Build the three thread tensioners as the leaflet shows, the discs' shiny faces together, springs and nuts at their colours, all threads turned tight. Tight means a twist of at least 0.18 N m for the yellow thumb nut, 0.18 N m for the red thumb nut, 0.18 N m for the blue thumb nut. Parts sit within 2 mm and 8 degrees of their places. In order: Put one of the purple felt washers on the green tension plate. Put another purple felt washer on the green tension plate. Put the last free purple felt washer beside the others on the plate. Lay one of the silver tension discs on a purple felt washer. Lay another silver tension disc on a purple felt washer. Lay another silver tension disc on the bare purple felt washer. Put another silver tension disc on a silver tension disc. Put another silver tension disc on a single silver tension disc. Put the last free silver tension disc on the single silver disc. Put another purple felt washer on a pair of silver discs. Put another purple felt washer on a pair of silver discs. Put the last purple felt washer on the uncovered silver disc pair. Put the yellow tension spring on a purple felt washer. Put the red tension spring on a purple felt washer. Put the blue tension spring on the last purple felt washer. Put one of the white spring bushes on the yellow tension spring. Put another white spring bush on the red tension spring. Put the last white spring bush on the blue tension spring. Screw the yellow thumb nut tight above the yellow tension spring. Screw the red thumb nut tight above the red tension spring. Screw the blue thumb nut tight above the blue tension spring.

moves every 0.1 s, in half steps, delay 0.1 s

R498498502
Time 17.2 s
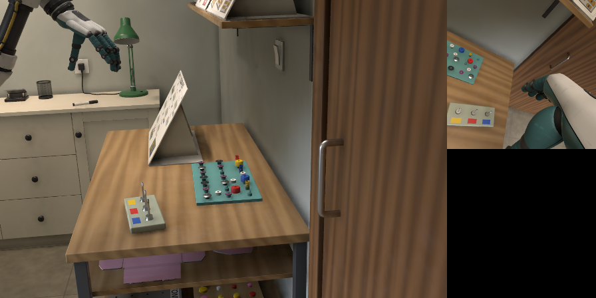C518 R419546569500600500599500483096t515488623i521606624m504606625r487607622l472604602e348558549

B501501503
B505504511
B511508522
B517512532
B521517542
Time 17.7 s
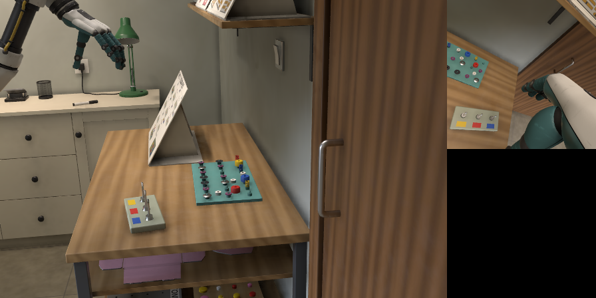C518 R422546577500600500599500487096t515488623i521606624m504606625r487607622l472604602e352558552

B525521552
B529524561
B532527568
B535529573
B537531578
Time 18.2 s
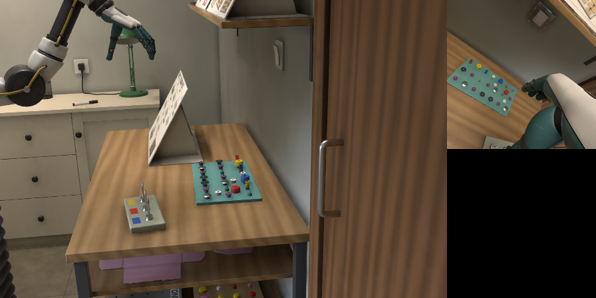C518 R435546622500600500600500509096t515488623i521606624m504606625r487607622l472604602e370558580

R497496503 B537532579
B538532580
B538532580
B537532580
B535530574
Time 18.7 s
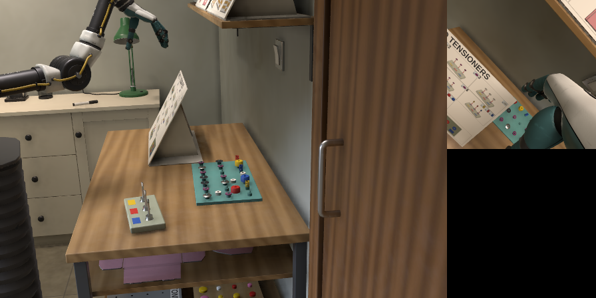C518 R436546684500600500593500538096t515488623i521606624m504606625r487607622l472604602e386558625

B533528570
B529524562
B526521555
B523518546
B518514536
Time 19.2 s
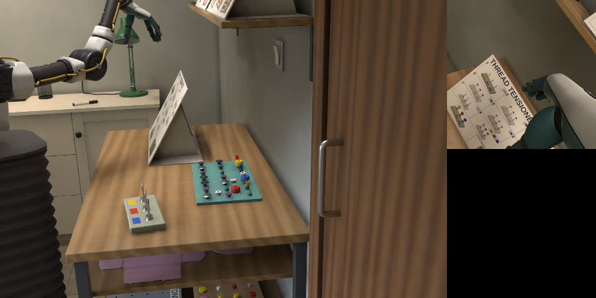C518 R424546732500600500581500558096t515488623i521606624m504606625r487607622l472604602e389558664

B512510525
B507505514
hold
hold
hold
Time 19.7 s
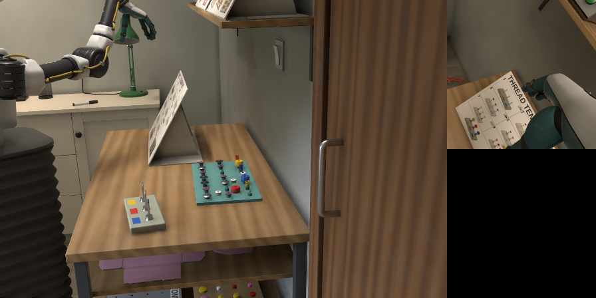C518 R418546745500600500578500563096t515488623i521606624m504606625r487607622l472604602e388558678

hold
hold
hold
hold
hold
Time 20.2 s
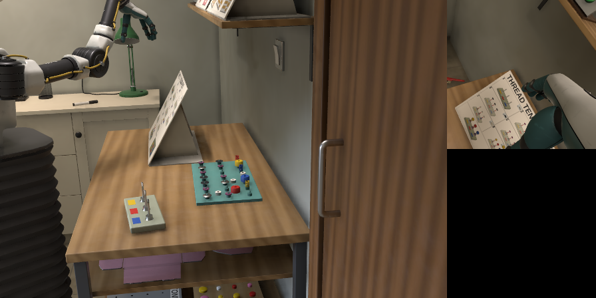C518 R419546744500600500578500563096t515488623i521606624m504606625r487607622l472604602e388558677

E499500
E485500
E457500
E422500
E391500
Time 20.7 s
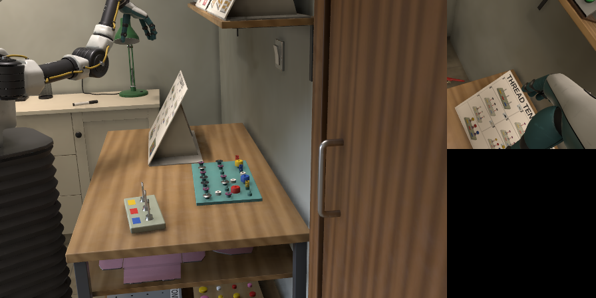C518 R419546744500600500578500563096t515488623i521606624m504606625r487607622l472604602e388558677

E372501
E369501
E383501
E412500
hold
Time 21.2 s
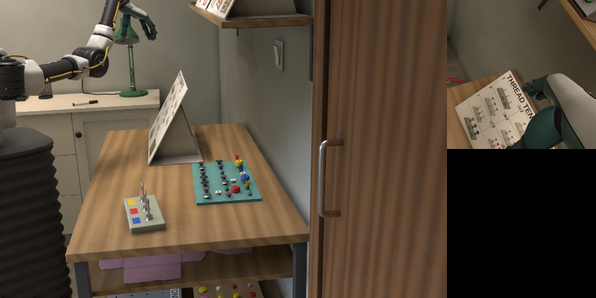C518 R419546744500600500578500563096t515488623i521606624m504606625r487607622l472604602e388558677

hold
hold
hold
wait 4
Ri499500500m500490500r500497501
Ri497500500m500466493r500476499l501488505
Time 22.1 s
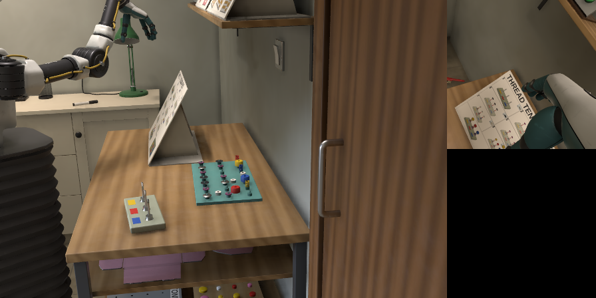C518 R419546744500600500578500563096t515488623i521606624m504606625r487607622l472604602e388558677

Ri495500500m501445471r501442481l505457504
Ri495500500m502450457r502439455l507437481
Rm502471461r502460450l506449455
Rm501491479l502477457
Rm501498492r501499488l500497475
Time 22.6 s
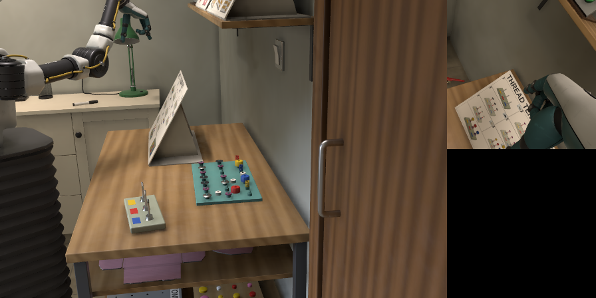C518 R419546744500600500578500563072t515488623i516605624m506545586r489541583l478541587e388558677

Rm500500494l500500494
Rt500501501i500498501r501501495l501500496
R508500494504504498500t500512501i500483499
R524504484510510498500
R542510470518516496500t500514501i500486496
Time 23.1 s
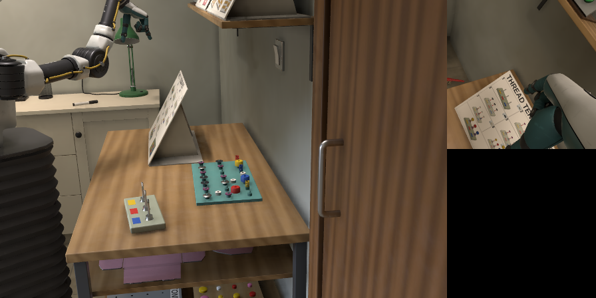C518 R420546744501600501578499562068t515489623i515601625m506544574r490540567l479539560e389559677

R556516458524520494500i501487483
R560518448524522492500t500503498i501489485
R556518442524524490500t500506493i501491488
R548520436524524488500t501511486i501491497
R542522432522524488500t500511483i500494499
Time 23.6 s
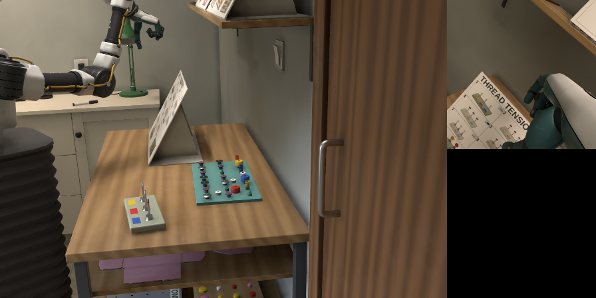C518 R434551733508598520588483545040t516505623i516577608m506544574r491540566l479539560e394576672

R536520426522526488500t500510487i500495500
R530520420520526486500t500509494i500497500
R520520416520524482500t501510498
R510518412520524480500t500500499i500497499m500500499l500500499
R502514418516522482500t500501500i500499500m500499500l500501500
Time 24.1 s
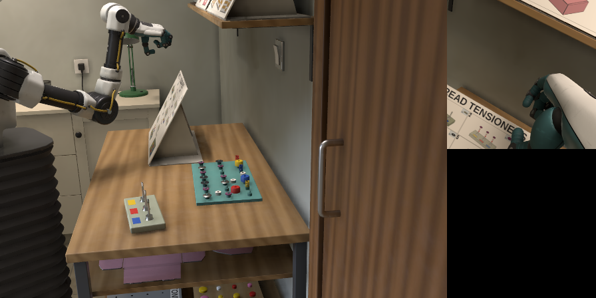C518 R445557714527589536591465520019t516522606i517569608m506544574r491540566l479539560e395596662

R496508432512516486500m500500501
R494504456508510490500t501502500m500500501l500500501
R496500482t501500500i500499500
Rt501503499i501496499m500500498r500500498l500500499
Rt500502500i500499500m500500499r499500500l500500499
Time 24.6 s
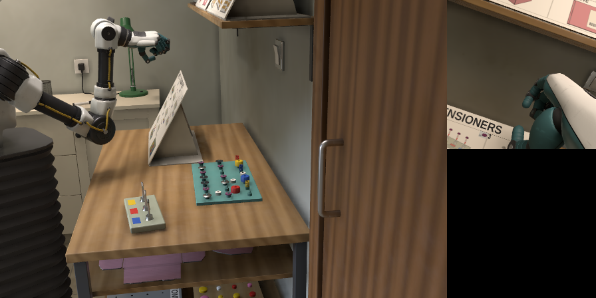C518 R446559699541581541588453504017t517523606i517568608m506543575r491540566l479539560e394608653

Rt500503499i500498499r500500499
Rt500501500i499502500m500500501r500500501l500500501
hold
R494494500t500500501
hold
hold
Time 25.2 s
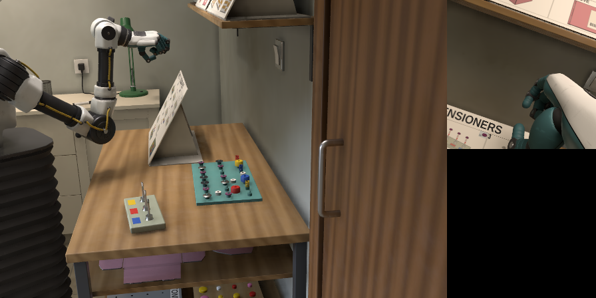C518 R445559699541581541588453504014t517526606i517567607m506543574r490540566l478539560e394607653

hold
R498496500500502500500
R504498498500504500500
R512498494502506498500
R524500488506512494500
R538500484508516492500
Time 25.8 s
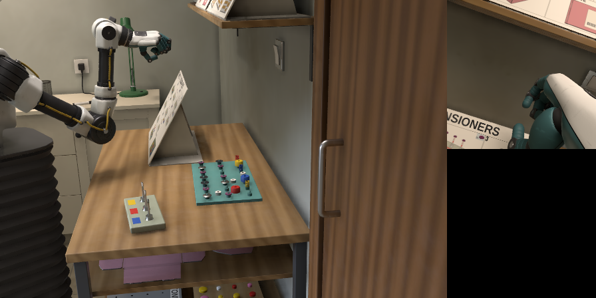C518 R448559698543581541588453500014t517526607i517568607m506543574r490540566l478539560e394607653

R548500478510520490500
R556500472512524488500
R564500466514528484500
R570496460514528478500
R574494452516528474500
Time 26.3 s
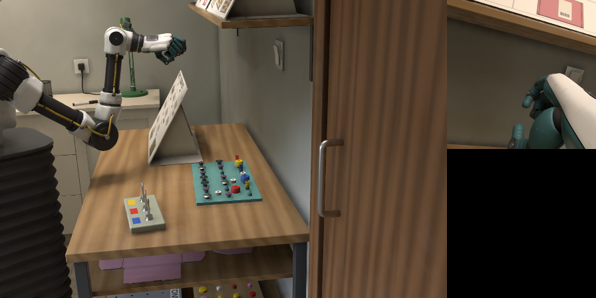C518 R464559691560571538580445477014t517526607i517568607m506543574r490540566l478539560e398611646

R574492446516528470500
R572490444514526464500
R570488442512522458500
R566484442510516456500
R560482444506510454500
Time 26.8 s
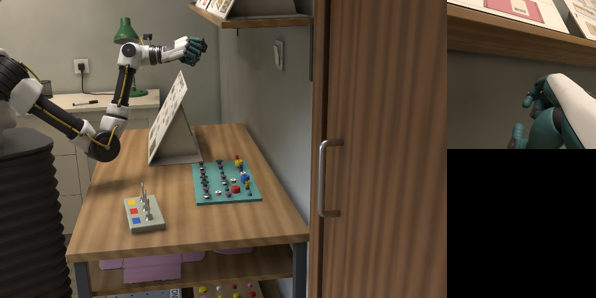C518 R485556676585543529552428454014t517526607i517568607m506543574r490540566l478539560e402616630

R552482448504504452500
R542486456498494452500
R534490466492486454500
R528496474488480456500
R520508484484472464500
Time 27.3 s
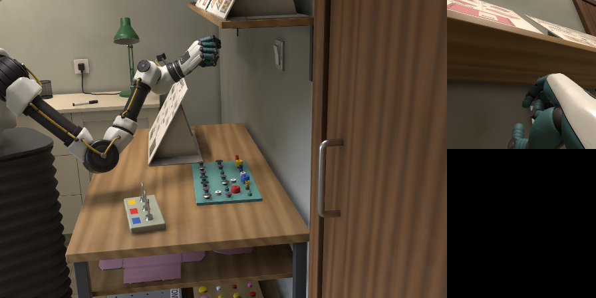C518 R499552664594505533520413456014t517526607i517568607m506543574r490540566l478539560e406618608

R514520492478466472500
R510532494472462480500
R508546494468458488500
R506560492466458498500
R504570490464460506500
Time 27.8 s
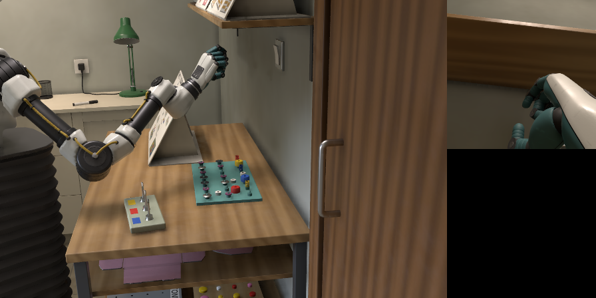C518 R502561663578499563513402483014t517526607i517568607m506543574r490540566l478539560e407613586

R502578482462462514500
R500582474460466522500
R500582464460470528500
R498578458462476532500
R496578450462482534500
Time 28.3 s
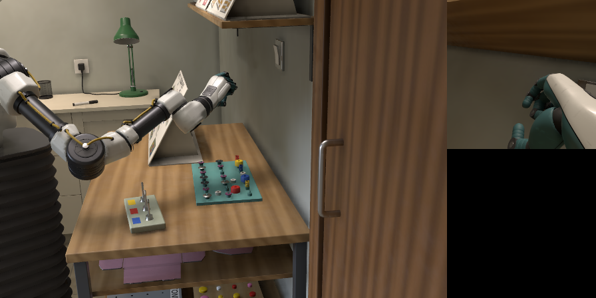C518 R503585656552536578529407523014t517526607i517568607m506543574r490540566l478539560e407604569

R496570448464488534500
R496560444468492532500
R496554444472496530500
R496544448474498528500
R496534454478500524500
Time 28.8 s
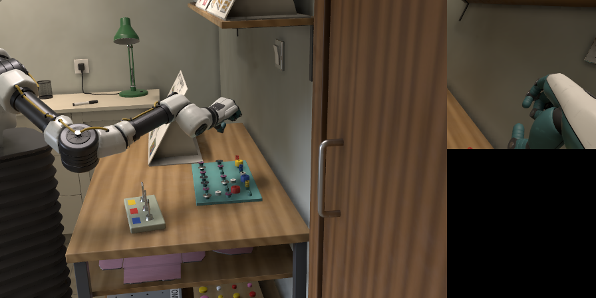C518 R502605641530569566550430551014t517526607i517568607m506543574r490540566l478539560e406595558

R494524460482502518500
R494518470486502514500
R496510480490502510500
R496502490
hold
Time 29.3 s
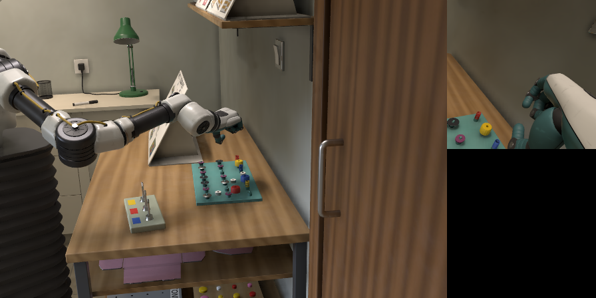C518 R501612632520581555560445559014t517526607i517568607m506543574r490540566l478539560e406590555

hold
hold
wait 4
R486506512494496504500
R472518524486492508500
R462528534480490510500
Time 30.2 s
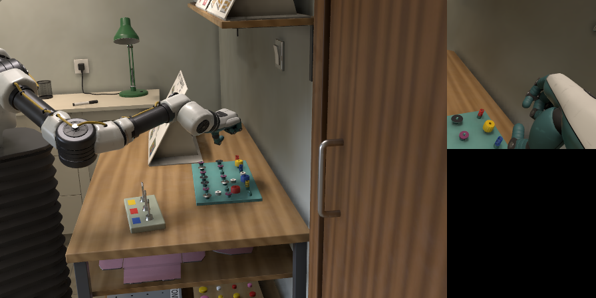C518 R499613633517583553560448561014t517526607i517568607m506543574r490540566l478539560e406590555

R456532536474490512500
R456530532470494514500
R458524528470498514500
R464518522470504512500
R468512516470508510500
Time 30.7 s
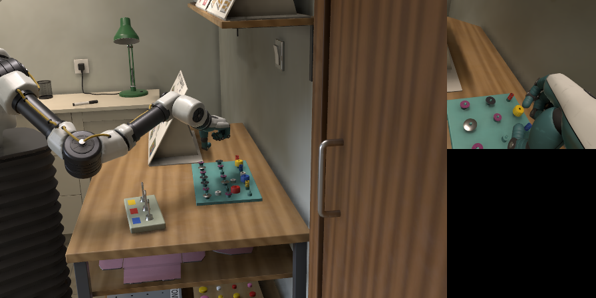C518 R488622640504595532561472574014t517526607i517568607m506543574r490540566l478539560e406601564

R472504508470514508500
R476498504472518506500
R478490502476522504500
R478486498478524504500
R482484496482522504500
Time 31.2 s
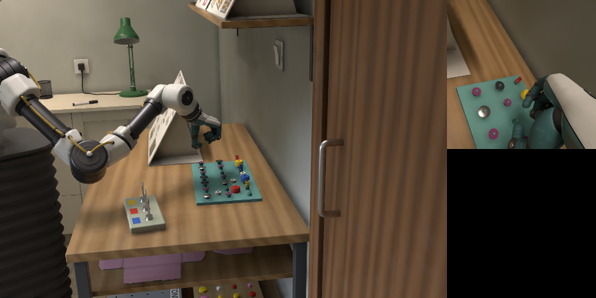C518 R482623641501600508574494567014t517526607i517568607m506543574r490540566l478539560e406611577

R486484496488518502500
R490488498494510500500
hold
hold
hold
hold
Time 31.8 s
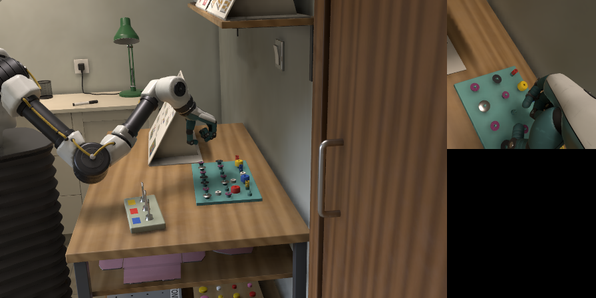C518 R480621640500600500580500559014t517526607i517568607m506543574r490540566l478539560e406614584

R498498502
R498510500e502510498
R498528500498500502500e504526494
R498544500e506540490
R500540502500500500500e508540486
R498528502e508532482
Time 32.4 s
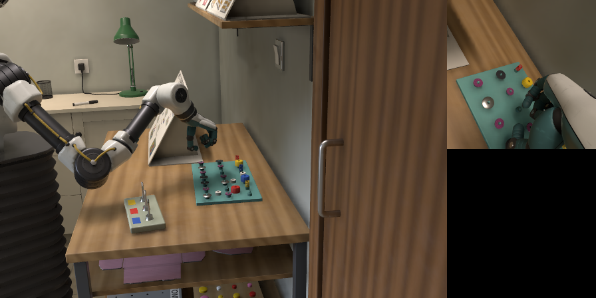C518 R480628640499600499580501560014t517526607i517568607m506543574r490540566l478539560e406619584

R496508500e506516484
R496494500
R496492500500500498500
hold
R498500500
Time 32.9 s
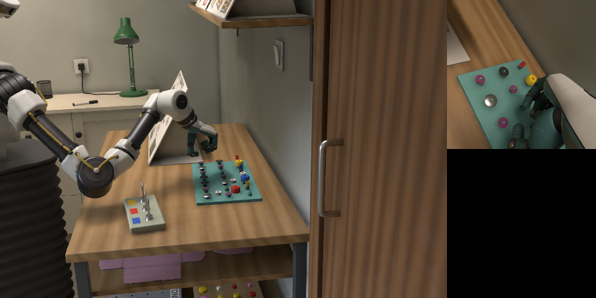C518 R480631640500600500580500560014t517526607i517568607m506543574r490540566l478539560e408623581

hold
R498500500500498500500
R498504502502492500500
R500516502502486500500
R500532502500482500500
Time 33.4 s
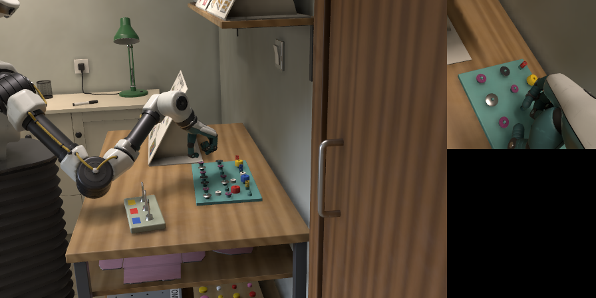C518 R480632640500600500579500561014t517526607i517568607m506543574r490540566l478539560e407623580

R500530500500486500500
hold
R498498500
hold
hold
R498500502500498500500
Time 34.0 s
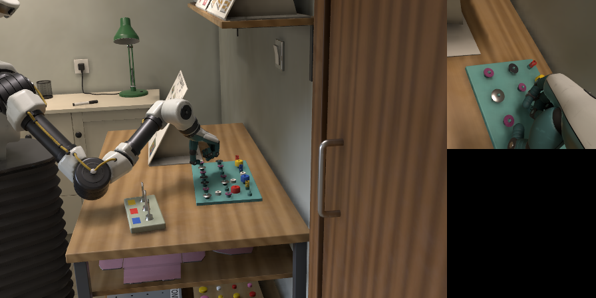C518 R481638640500600500573500569014t517526607i517568607m506543574r490540566l478539560e406623579

R498504502500494500500
R496504502498494500500
R496500502498496498500
hold
hold
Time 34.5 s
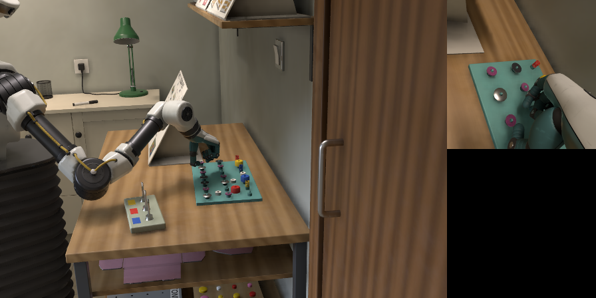C518 R480639640500600500570500571014t517526607i517568607m506543574r490540566l478539560e406624579

R498500500
R496516500
R496532500
R496532500
R498520500
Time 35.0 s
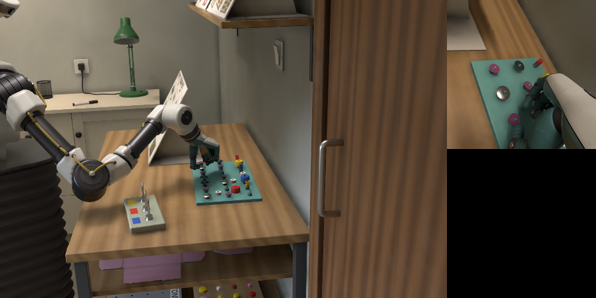C518 R480643640500600500570500571014t517526607i517568607m506543574r490540566l478539560e404625579

R496510500
hold
hold
hold
Rt500505500i500496501
hold
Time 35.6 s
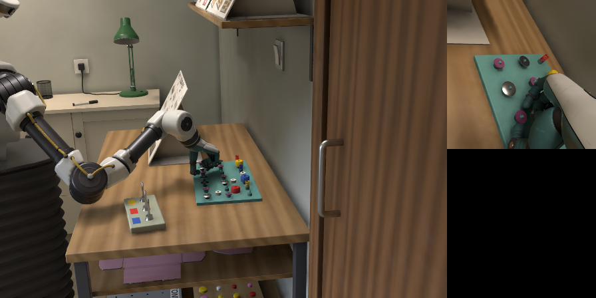C518 R480646640500600500570500571014t517526607i517568607m506543574r490540566l478539560e403627579

Ri501495500
Ri501494500
Ri501494500
Rt500497500i500495500
Rt501500499i500499499l501500499
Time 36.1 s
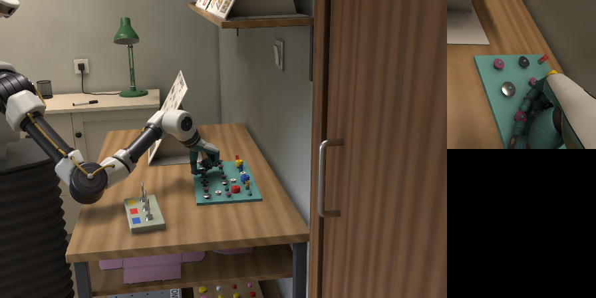C518 R480646640500600500570500571007t517530607i518561609m506543574r490540566l478539560e403627579

Rt501503498i500498498m500500497r500500497l501500497
R498492500i501498497
R498484500t500504498i501496498m500500497
R498478500500504500500i501495498m500500497r500500497l500500498
R496474498500510500500t499501499i500496499m500500497l500500498
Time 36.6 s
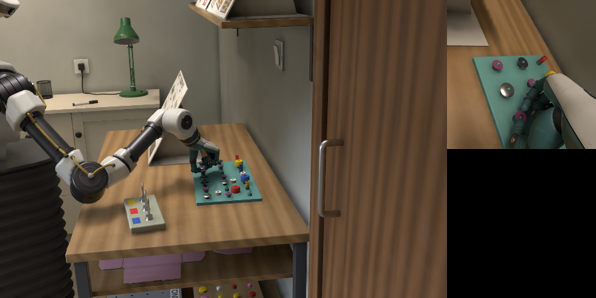C518 R480644640500600500571500571006t518531606i518561608m506543571r490540563l479539557e404626579

R492464494500520500500t500501499m500500497r500500497l500500498
R488452490500530500500r499501498l500501498
R484442486500536500500l500501499
R480438484500536500500
R478438484500536500500
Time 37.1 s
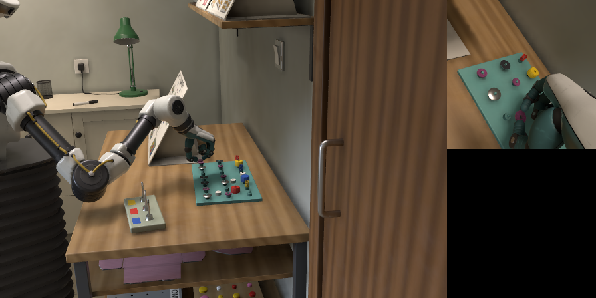C518 R478634638500600500585500552006t518531607i518561608m506543568r490541560l478540554e405625578

R478438482500536500500i501495498
R480446482500536500500t500502499m500501499
R480456482498536500500r500501499l500500499
R482470486498532502500t500503498m500501498
R486486492500524502500m500500498r500501498l500501498
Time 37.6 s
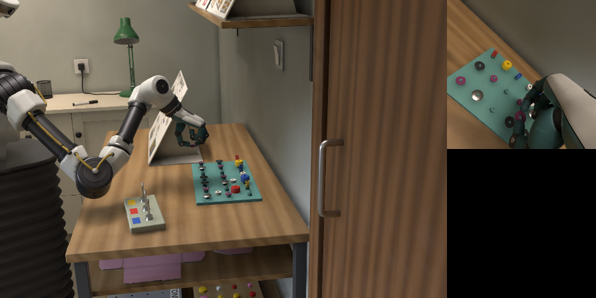C518 R473620633500600500598499521007t518531607i518561608m506544567r490541559l478541554e407624581

R492494496500514500500
R494496498498506500500t500502498i501496498
Rt499501498m500500501r500500501l501499501
Rm500500502
R498498502r500499502l501499502
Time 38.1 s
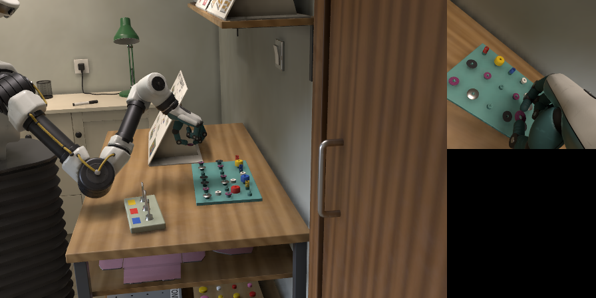C518 R472620632500600500599500512007t517531607i518561609m506544566r490542558l478541553e407626585

Rt500501499m500500502 B500502497
B502506487
B504513473
B506520460
B507526448
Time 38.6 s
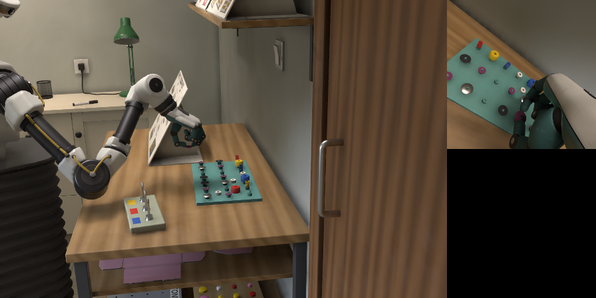C518 R470620626500600500600500507007t517531606i518561608m506544568r490541560l479540554e404626585

B509531438
B511535430
B512536426
B512536425
B512536425
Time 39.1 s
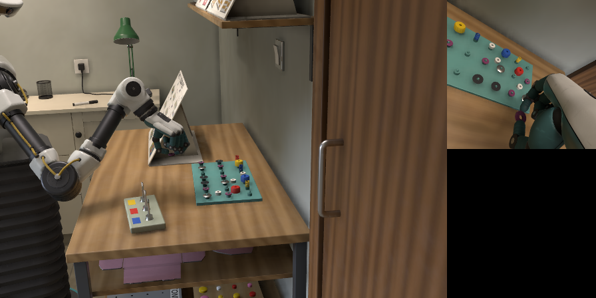C518 R458620607500600500599500483007t517531606i518561608m506544568r490541560l479540554e385626582

B511534429
B509531438
B507526448
B506520458
B504513473
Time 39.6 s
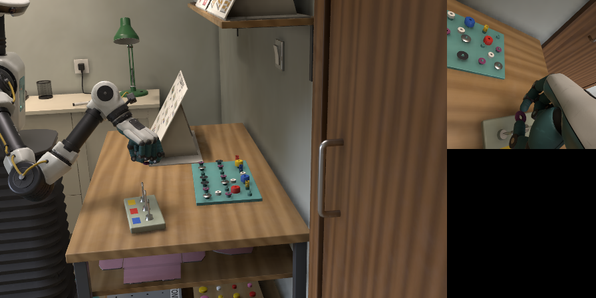C518 R442620590500600500592500461007t517531606i518561608m506544568r490541560l479540554e364626582

B502507487
hold
hold
hold
hold
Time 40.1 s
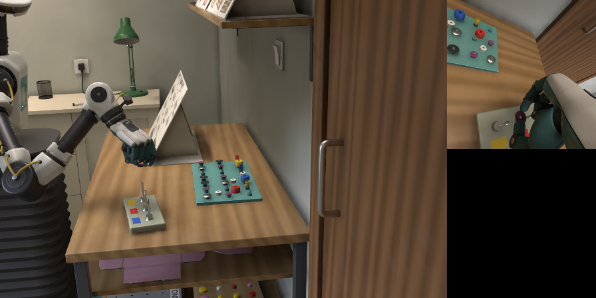C518 R439620587500600500590500457007t517531606i518561608m506544568r490541560l479540554e359625583

R498496504
R498504501
R501524497
R501546494
R499548494
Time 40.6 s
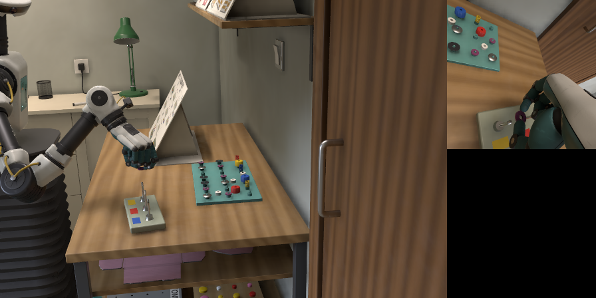C518 R439624587500600500590500457007t517531606i518561608m506544568r490541560l479540554e358626583

R498530497
R497508499
hold
hold
R499496503
R499498503
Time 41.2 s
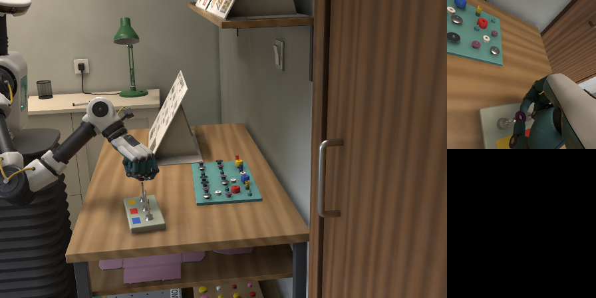C518 R439630586500600500590500457007t517531606i518561608m506544568r490541560l479540554e353628581

R498504504
R498508504
R499510503
R499508503t501502499i500497499r500500501
hold
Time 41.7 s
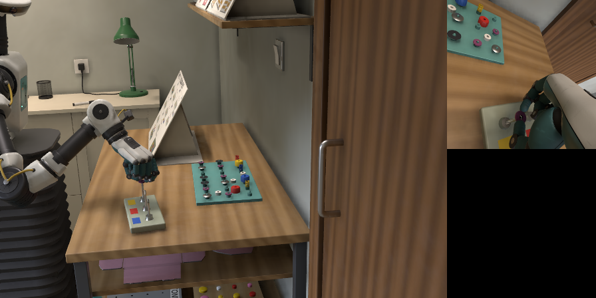C518 R439632586500600500590500457007t517531606i518561608m506544568r490541560l479540554e352629582

hold
hold
R499514503
R499530503
R498538501
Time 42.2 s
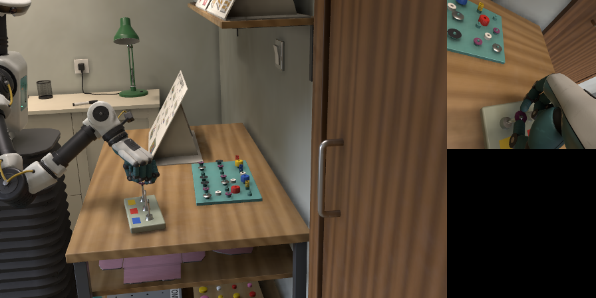C518 R439634586500600500590500457006t518531607i518561609m506544568r490541561l479540555e352630583

R498536501t500502499i500496498
R498528504
R498516504
Ri501495498
R499500503t500503498r500500499
